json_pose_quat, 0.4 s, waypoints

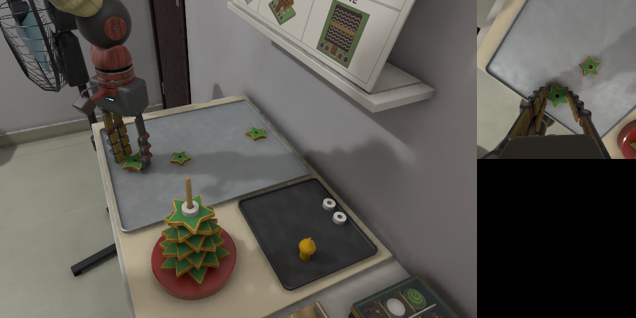R 545 161 46, -1 0 -100, 66 -75 -1, 47. Camera 518 -402 497, 34 68 -65, 91 -41 4
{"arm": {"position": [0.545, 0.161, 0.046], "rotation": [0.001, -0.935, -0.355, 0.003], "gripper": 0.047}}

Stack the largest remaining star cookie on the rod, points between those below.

{"arm": {"position": [0.574, 0.057, 0.145], "rotation": [0.002, -0.983, -0.185, 0.002], "gripper": 0.045}}
